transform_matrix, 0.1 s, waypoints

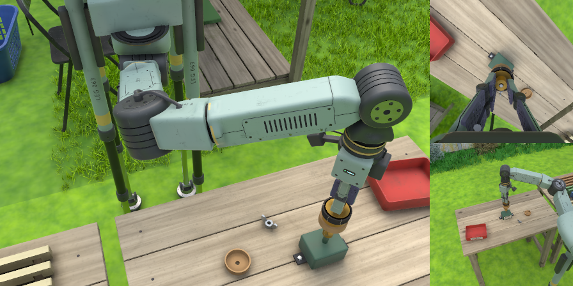R 706 282 198, 0 0 -100, 68 -73 0, 20. Base. Camera 1067 -59 808, -66 19 -72, 27 96 0
matrix: 0.732 0.682 0.000 0.706 0.682 -0.732 -0.001 0.282 0.000 0.001 -1.000 0.198; gripper: 0.020
base: 0.000 0.000 0.000

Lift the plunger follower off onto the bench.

matrix: 0.732 0.681 0.001 0.703 0.681 -0.732 0.004 0.284 0.003 -0.002 -1.000 0.233; gripper: 0.010
base: 0.001 0.001 0.000
